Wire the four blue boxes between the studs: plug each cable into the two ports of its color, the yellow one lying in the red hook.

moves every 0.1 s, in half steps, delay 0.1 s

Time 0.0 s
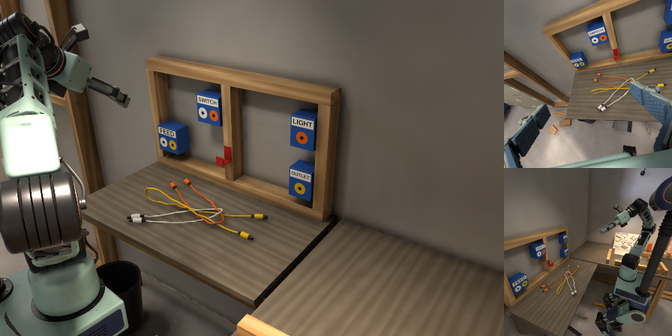C527 R410577492514560579593520468138e432576366

hold
R500502500
R499506501497502503500
R496514504494504505500
R491524505491508511500e480482508
R488536505487512515500e470476509
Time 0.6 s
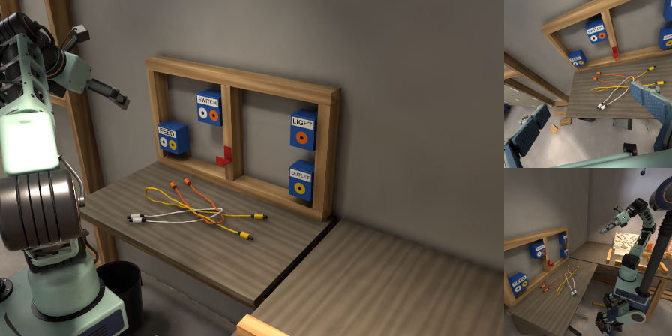C527 R410578492514561578592521467138e431574366

R487544507482516519500e465470516
R486552508478518523500e462464521
R483560505475524529500e456460526
R480566505473528533500e452456533
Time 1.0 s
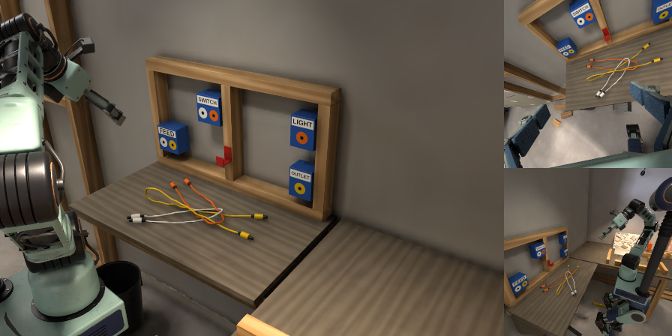C527 R407588494513573567584528453138e424568369

R477570505470534536500e449454542
R477574505466540540500e447450552
R476576503466544542500e448450562
R473574503464550544500e452454569
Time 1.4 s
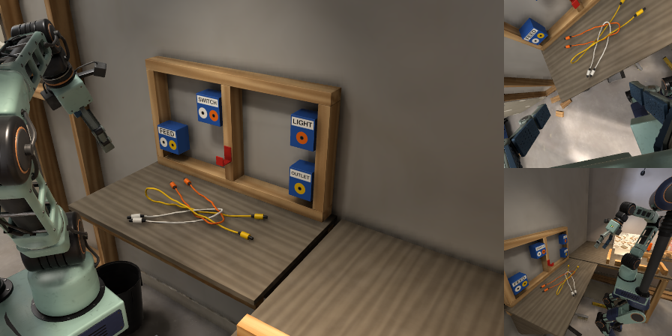C527 R402603494506589545559533427138e412558378

R472574504463556548500e454456580
R471568510461560549500e459458589
R474562513460566551500e469462596
R475556520460570551500e479468601
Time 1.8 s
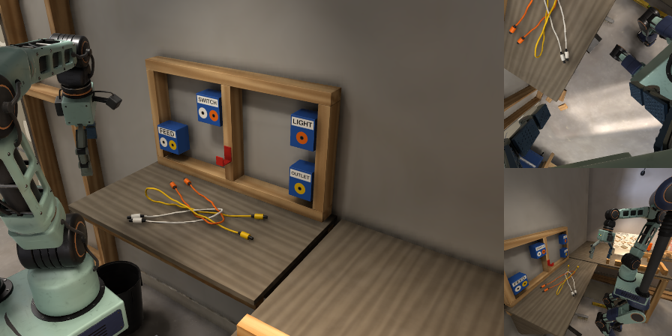C527 R396619495487597518513520403138e402548395

R479550527461572552500e488476606
R487542536461574552500e500482606
R505536547460582551500e513490605
R539526551463588542500e519496589
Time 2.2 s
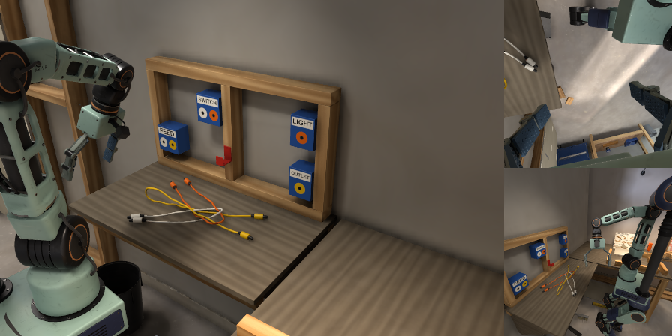C527 R391631503451587503452477415138e399542424

R570528552476560522500
R570540552497504497500
R550556557512460484500e540514588
R534560558518444481500e543520585
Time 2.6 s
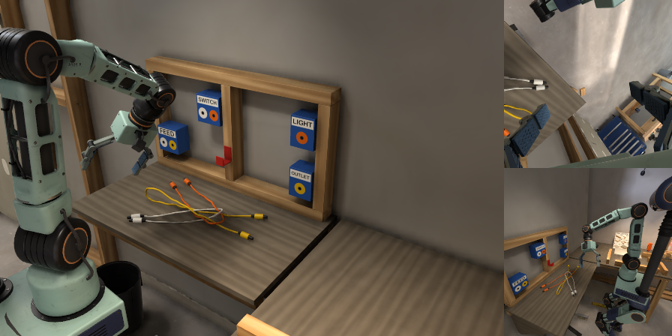C527 R402637513442581508433459438138e404543438

R533558554520442487500e546526580
R526556552519444491500e545530573
R523554552519448494500e547532566
R521550549520452498500e544532557
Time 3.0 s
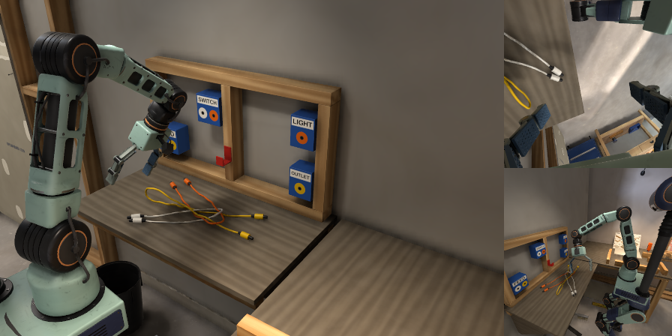C527 R409650525449586496462473411138e414548457

R517546545518458499500e540532550
R514544542518462499500e538532541
R511538536517468501500e534530534
R511532530515472502500e531528528
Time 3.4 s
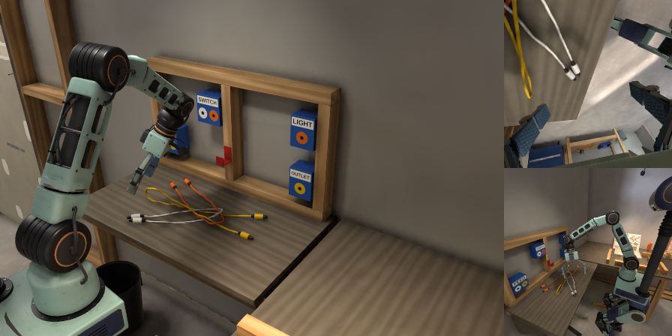C527 R413661537451587491498488401138e425558471

R509528527514476503500
R506524524511482503500
R503518519510488502500
R502512511506492500500
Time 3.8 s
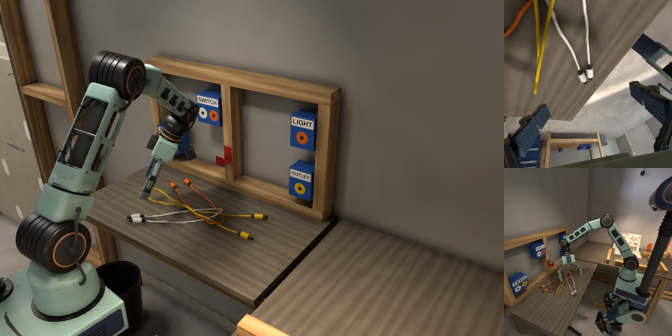C527 R414667542450586490513496401138e429562476

R503504506503494500500
hold
hold
R499504499500502500460
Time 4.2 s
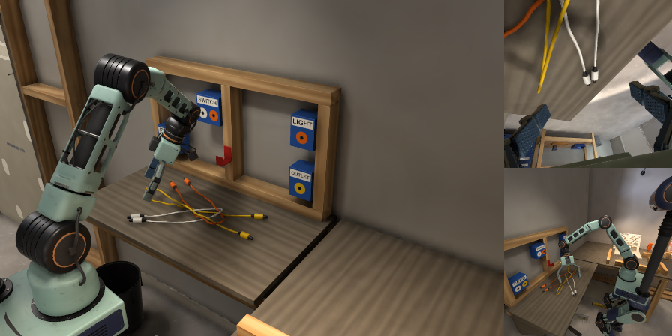C527 R415668544450586490518499402138e430564477

R496518498500502500460
R490534498500500500460
R487546498501500499460
R486548497501500499460
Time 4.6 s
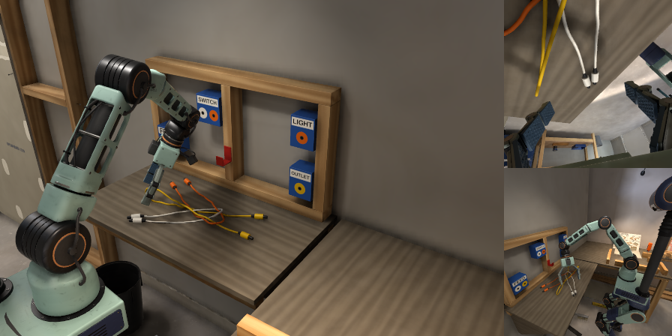C527 R413673543450586490518499402113e431565479

R489540497500500500460
R492530500500500500460
R496516498500500500460
R499504499500500500472
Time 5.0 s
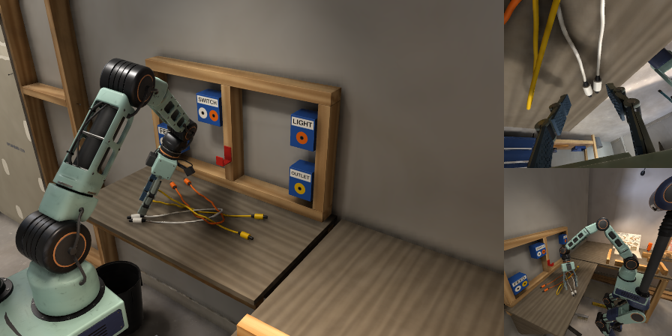C527 R411681543450586491518499402055e432568481

hold
hold
R515502508
R532506514
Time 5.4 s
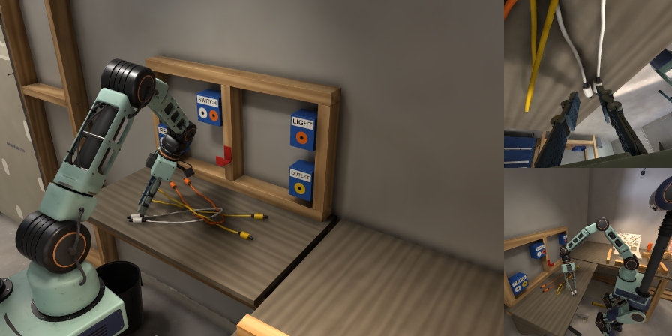C527 R411681543451586491518499402035e433568481

R536514516
R529520514
R518530511
R507534507
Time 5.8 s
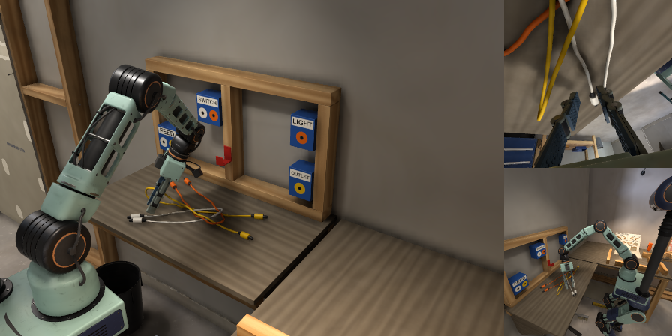C527 R418685546450586491518499402035e436573485

R498524518
R494508535
R493496539
R494488532
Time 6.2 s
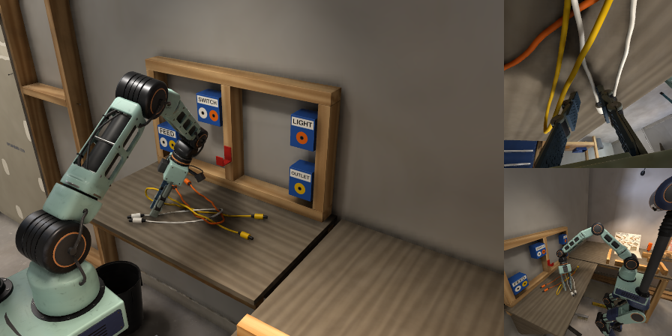C527 R418689550450586491518499402035e437577488

R495476513
R493468495
R482472484
R472480482
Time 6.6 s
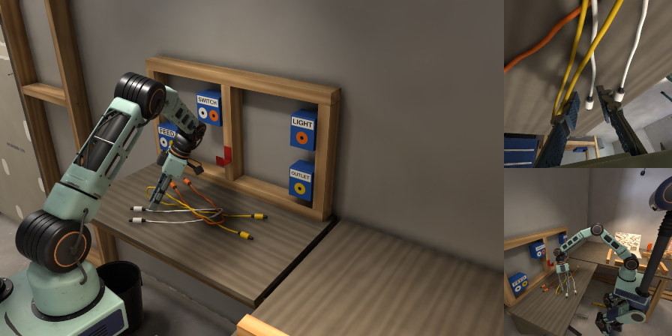C527 R416684553451586491518500402035e435575487

R468490480
R472494482
R485498489
R494500497
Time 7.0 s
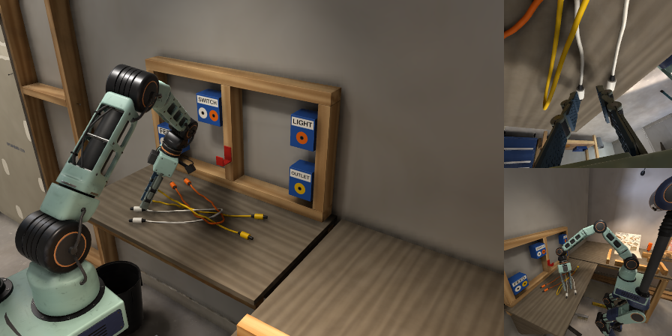C527 R411681549451587491517500402035e433571485

hold
R500500500
R500500500500502500500
R500502503500508500500
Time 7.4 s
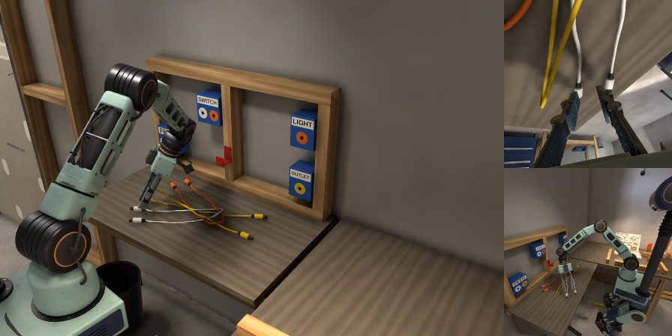C527 R410681549451586491518499402035e432571485

R500504506500514500500
R498506507500520500500
R497508508500524500500
R495508510503526500500
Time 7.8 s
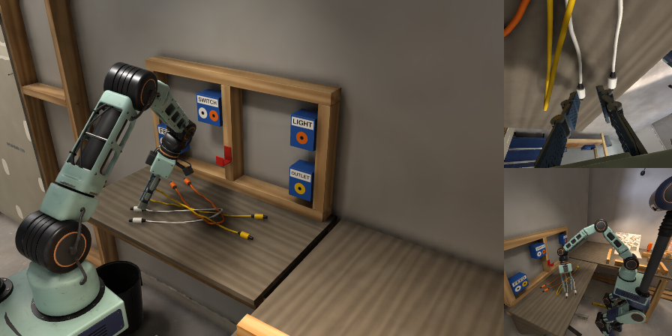C527 R410682550450586495508499400035e432570484

R494510508501524499500
R488516508500520500500
R486522508500514500500
R488524505500508500500
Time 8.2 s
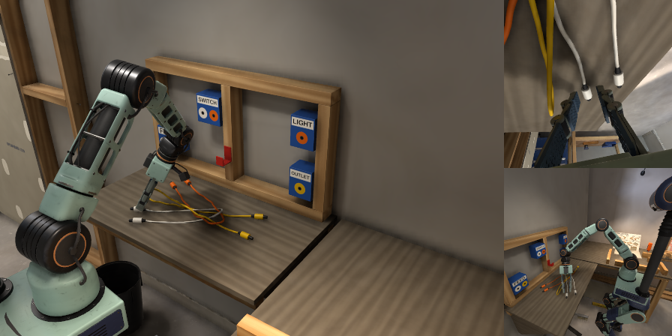C527 R408685552450587505490500400035e432568482

R489518502
R493510501
R497504500
hold
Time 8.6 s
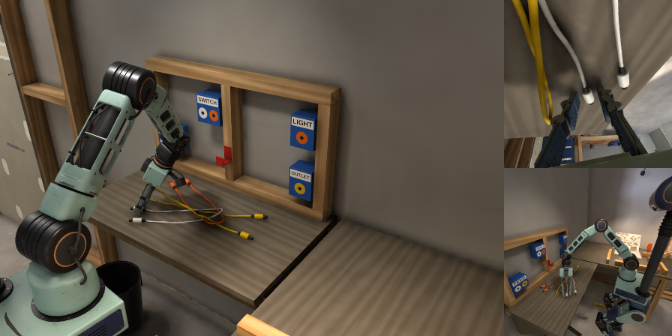C527 R406689553450586507487500401035e432569484

hold
R500500500500500500465
hold
hold
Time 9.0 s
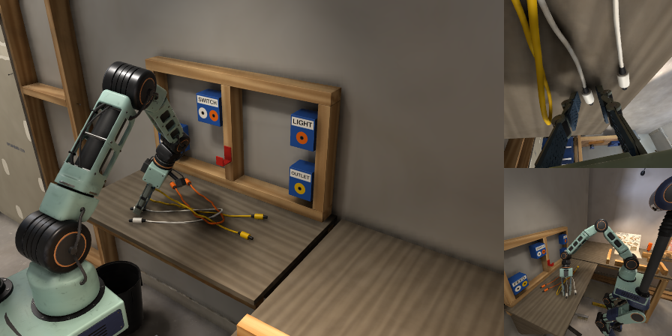C527 R406689553450587507487500401022e432570484

hold
hold
hold
R500496500
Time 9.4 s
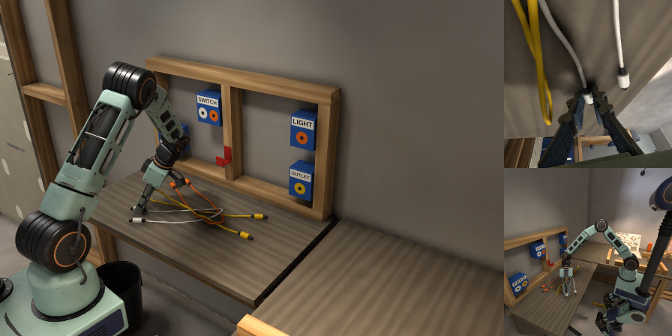C527 R406689553450587507487500401016e432570484

R500476500
R503452503
R514428509
R528418518e485478481
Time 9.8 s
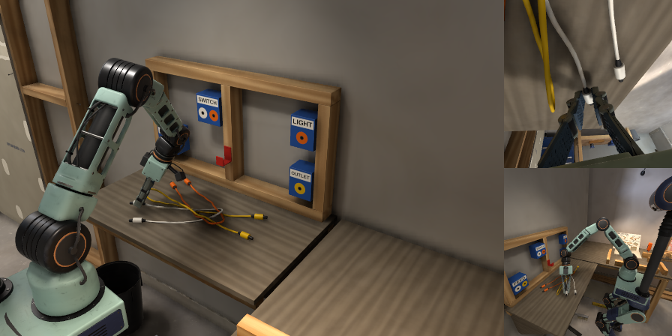C527 R407679553451587507486500401016e430566480

R550432530500508500500e496492493
R565454541499518501500e510506502
R563472542499528501500
R551482540500534500500
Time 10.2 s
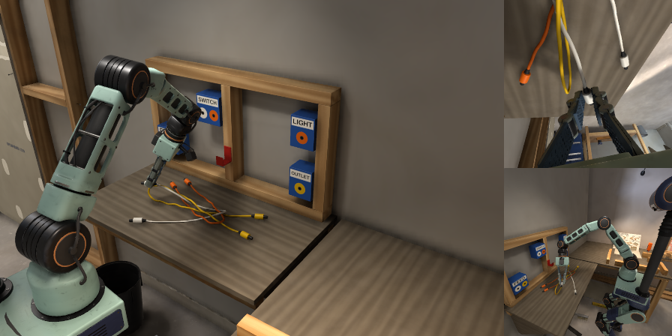C527 R419668562451586512474499403016e431565479

R539486537501538499500
R537486540500538500500
R532486541500538500500
R531488542500538500500
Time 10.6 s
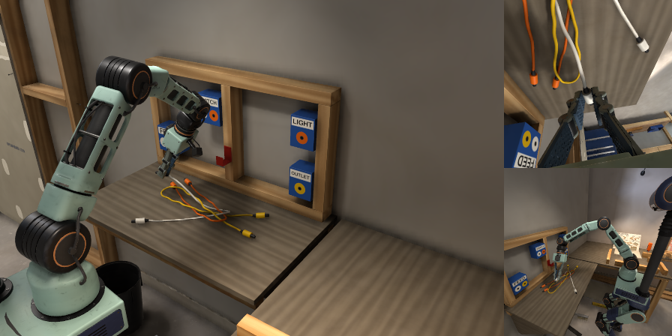C527 R426665569455586523452499412016e431565479

R529484544500538500500
R526484546500538500500
R522488548500536500500
R516488547500536500500
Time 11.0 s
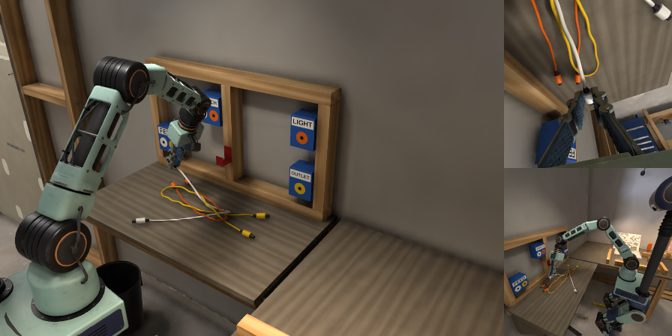C527 R431662579463586534429498430016e429565480

R511490550500538500500
R503492554501538499500
R495498554500536500500
R485502555500538500500
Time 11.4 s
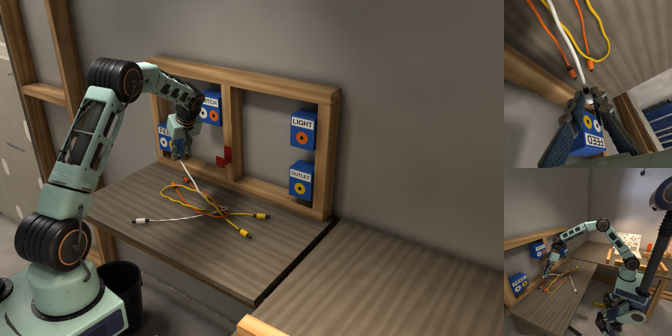C527 R433660591474587543412497452016e425566484

R474506551500538500500
R466510545500536500500
R461514541501536499500
R456514538501538499500
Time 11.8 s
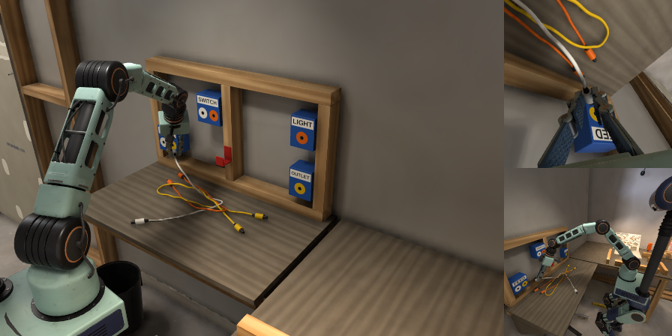C527 R427662601486587548402497478016e415568489

R453514535500538500500
R452514533501538501500
R449516530501538501500
R446512527500538500500
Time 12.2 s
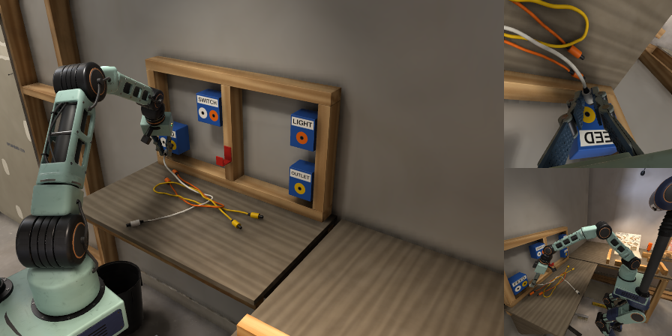C527 R416666608500587550400496507016e401571494

R444504522500536500500
R443496515501538501500
R447484505501538501500e416524501
R459474503501536501500
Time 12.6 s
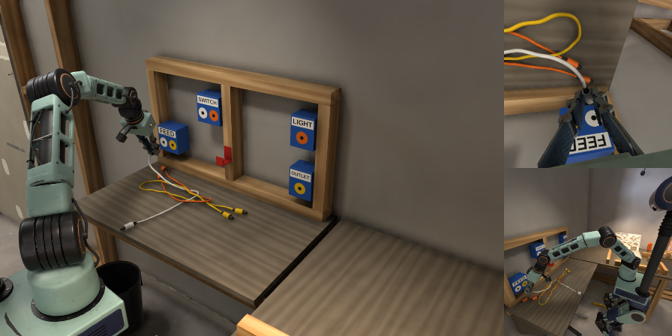C527 R404666612514587548406496535016e383576497

R482478513500532500500
R507488529500526500500
R517500530500520503500
R516500523501514501500
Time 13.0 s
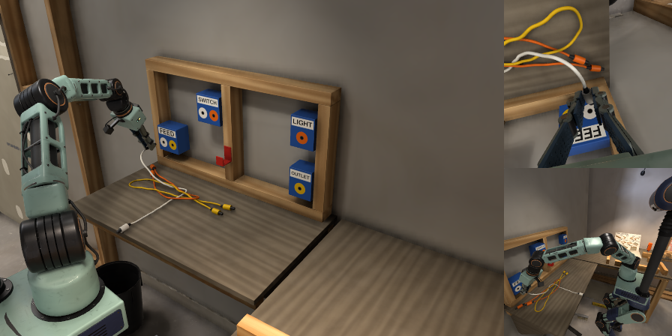C527 R402662616524587543416496554016e373584499

R509498513
R501500504500502500500
R500500500
hold
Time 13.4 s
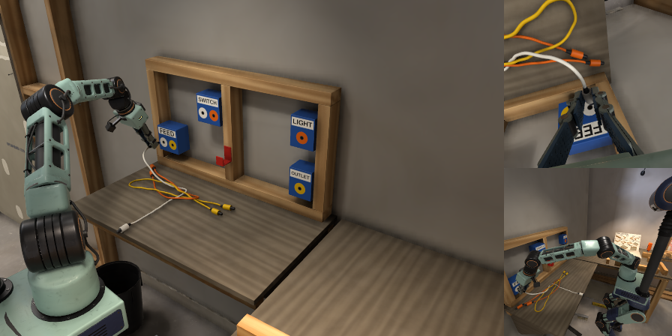C527 R403662618525587542419495558016e374588503

hold
R513502502500502500500
R522504507500504500500
R521504511
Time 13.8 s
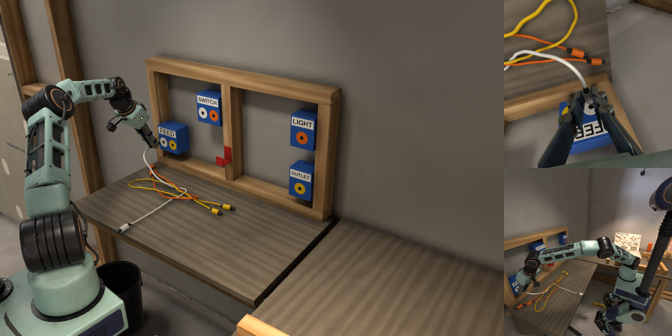C527 R405663619526587542420495559016e374589503

R511502512
R512500513
R513500518
R519498518
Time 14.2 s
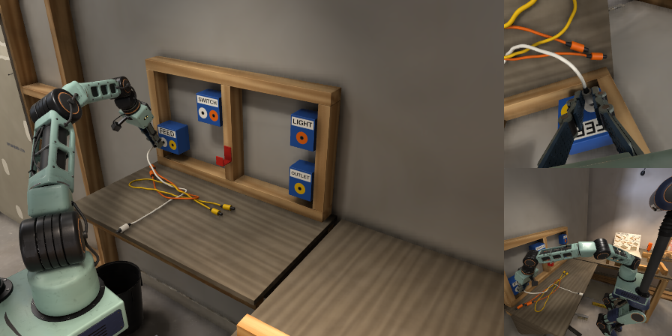C527 R408663622525587542420495559016e378592506

R525498521
R530498521
R534498526
R532498520
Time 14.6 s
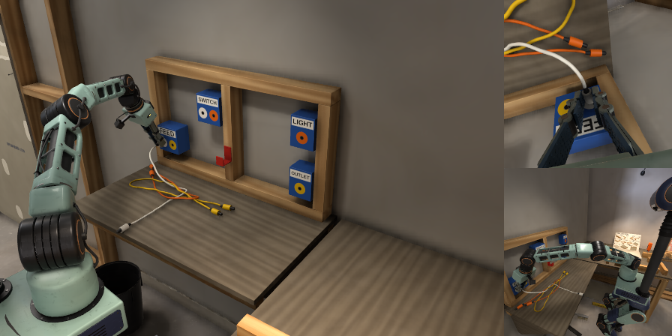C527 R409663624524588540420495559016e382596509

hold
hold
R519498512
R511500506
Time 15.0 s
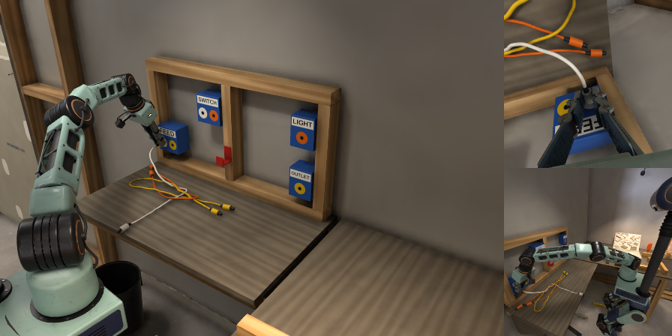C527 R409663624523589540420495559016e384598510

R506500500
R502500496
R503500494
R503500494
